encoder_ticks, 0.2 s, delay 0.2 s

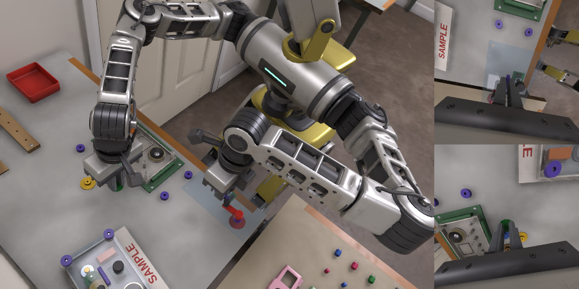R joints 104 10 -103 62 -74 87 -48, 538 -42 54, 1 0 -100, 99 15 1, 11. L joints 111 40 -92 110 -71 95 -11, 389 134 114, 0 0 -100, -99 -15 0, 6. Torso joints 253. Base. Camera 719 316 737, -51 -36 -78, -74 65 18
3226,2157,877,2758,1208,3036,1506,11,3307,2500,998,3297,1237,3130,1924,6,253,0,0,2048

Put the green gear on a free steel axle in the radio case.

3278,2327,879,2984,1213,3044,1558,0,3307,2500,998,3297,1237,3130,1924,0,253,0,0,2048
